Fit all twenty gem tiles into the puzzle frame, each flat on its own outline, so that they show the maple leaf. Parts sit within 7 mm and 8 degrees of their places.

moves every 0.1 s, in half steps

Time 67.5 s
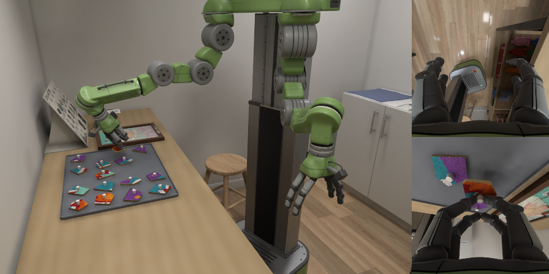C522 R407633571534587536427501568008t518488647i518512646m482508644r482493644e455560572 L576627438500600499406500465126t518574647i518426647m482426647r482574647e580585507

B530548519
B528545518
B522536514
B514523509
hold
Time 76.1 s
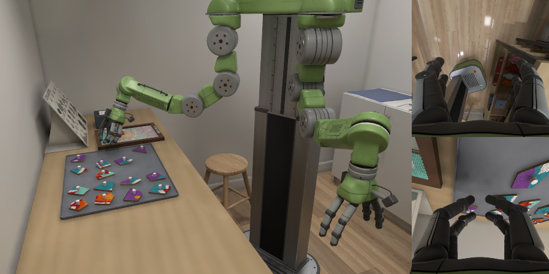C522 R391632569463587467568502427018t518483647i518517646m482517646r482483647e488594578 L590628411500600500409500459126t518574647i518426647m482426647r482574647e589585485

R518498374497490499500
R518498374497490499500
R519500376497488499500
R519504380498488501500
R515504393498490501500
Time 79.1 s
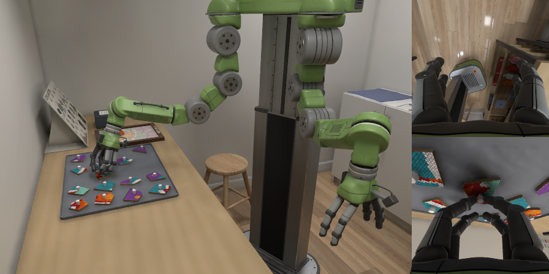C522 R397643522469587461578500437009t518488647i518513647m482511646r482489646e491597566 L591628411500600500409500459126t518574647i518426647m482426647r482574647e589585485

hold
R501496502t500505498i500493497m500495498r500505498
R501490502m500497499
R501480502i500493498
R501470502
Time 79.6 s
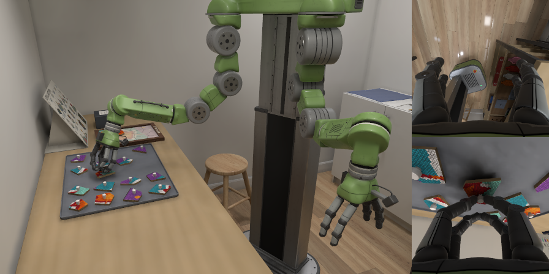C522 R397641522469587461578500437008t518489646i518513646m482507645r482493645e491597566 L591628411500600500409500459126t518574647i518426647m482426647r482574647e589585485

R501464502
R501462502
R503476501
R502488499
hold
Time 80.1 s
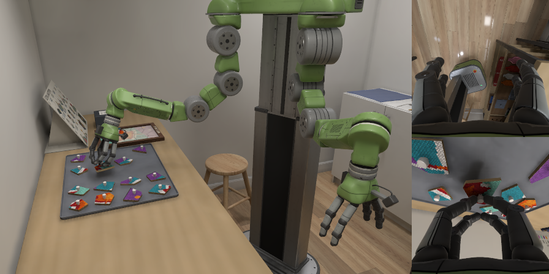C522 R397634522469587461578500437008t518489646i518513646m482507645r482493645e490595565 L591628411500600500409500459126t518574647i518426647m482426647r482574647e589585485

hold
R499490518500510500500
R497480536500522500500
R495478556500534500500
R491484573500544500500
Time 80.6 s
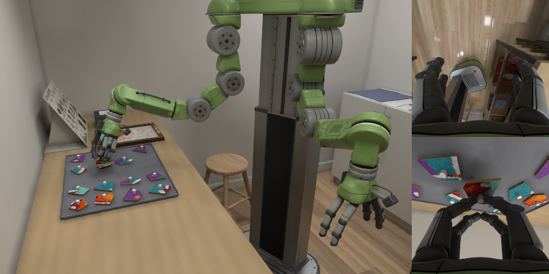C522 R396631531462587467565500424008t518489646i518513646m482507645r482493645e492595567 L591628410500600500409500459126t518574647i518426647m482426647r482574647e589585485

R487490591500552500500
R486492605500558500500
R487496611500562500500
R487496613500564500500
R488500615500564500500
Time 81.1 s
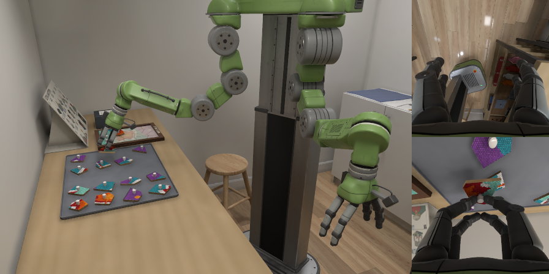C522 R392630556452587488523499403008t518489646i518513647m482507645r482493645e497596570 L591628411500600500409500459126t518574647i518426647m482426647r482574647e589585485

R488498615500564500500
R489498617502564499500
R489498617502564499500
R488498615501564502500
R490500614501564502500
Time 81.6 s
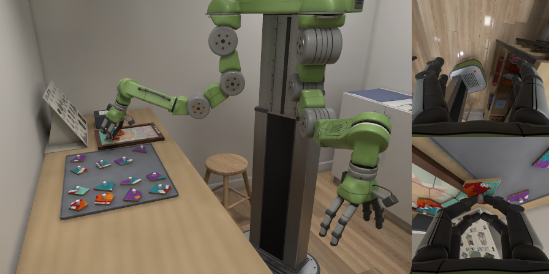C522 R389630587453587515466498406008t518489646i518513647m482507645r482493645e493594574 L591628411500600500409500459126t518574647i518426647m482426647r482574647e589585485

R490500614500564500500
R492502613500564500500
R491504607500562500500
R492508598502556499500
R494512580502548499500
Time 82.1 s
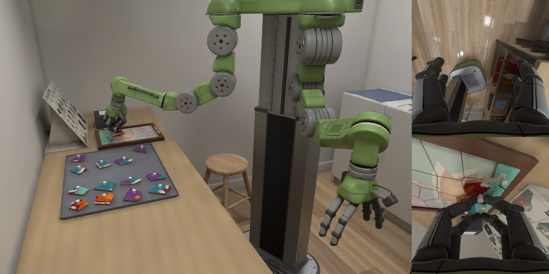C522 R387631615468587538422498438008t518489646i518513647m482507645r482493645e482590579 L591628411500600500409500459126t518574647i518426647m482426647r482574647e589585485

R497520562500538500500
R499526535500524500500
R502526514503512501500
R503516503
R504506500
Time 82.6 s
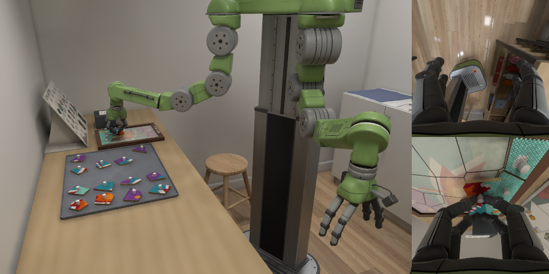C522 R386637624476587544411498455008t518489646i518513647m482507645r482493645e477589581 L590628411500600500409500459126t518574647i518426647m482426647r482574647e589585485

hold
hold
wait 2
R502502499498500501500
R502504499
R502506499
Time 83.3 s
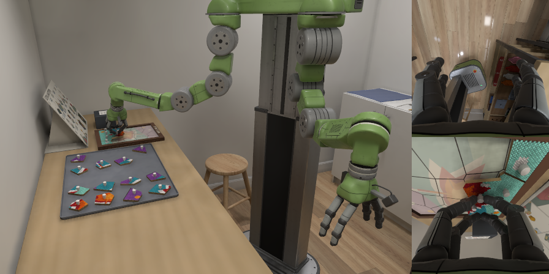C522 R386638624476587543411498455008t518489646i518513647m482507645r482493645e477589581 L590628411500600500409500459126t518574647i518426647m482426647r482574647e589585485

R502506499
R502510499t500504499i500492497
R503510501
R501508502
R499504503
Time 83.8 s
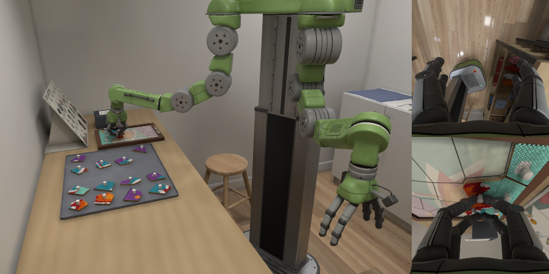C522 R386641624476587543411498455008t518488647i518512646m482507645r482493645e477589581 L590628411500600500409500459126t518574647i518426647m482426647r482574647e589585485

R499502503i500494497m500499499r500501499
Rt500503499i500496498m500499500r500501500
R501500502t500501500i500499500m500499500
Rt500499500i500501500m500501500r500499500
Rt500499500i500501500m500501500r500499500
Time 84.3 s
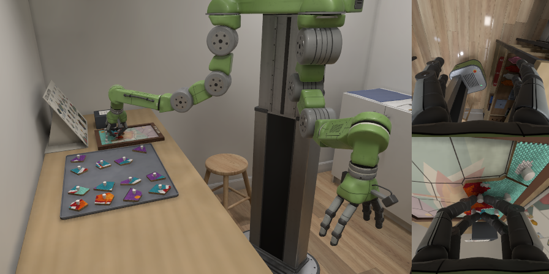C522 R386641624476587543411498455011t518487647i518514647m482508645r482492645e476589581 L591628411500600500409500459126t518574647i518426647m482426647r482574647e589585485

Rt500498500i500502500m500502500r500498500
Rt500497500i500502500m500503500r500497500
Rt500495500i500504500m500504500r500496500
Ri500502500
Rt500498500
R502496499
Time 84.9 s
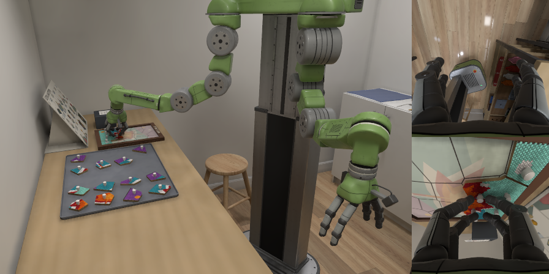C522 R386641624476587543411498455019t518482647i518517647m482512645r482488645e476589581 L591628411500600500409500459126t518574647i518426647m482426647r482574647e589585485

R502482499m500501500r500499500
R502464495500496500500m500502501r500497501
R501460471500484500500m500503501r500496501
R501468444500468500500t500501499m500504501
R499478416500456500500
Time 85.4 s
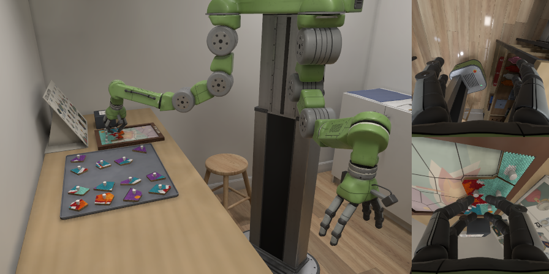C522 R385634618471587540417498445018t518482647i518517647m482515646r482485646e479589579 L590628411500600500409500459126t518574647i518426647m482426647r482574647e589585485

R497484398500448500500r500498501
R498492384500444500500
R499496380500442500500
R499500380500440500500
R497498380500440500500
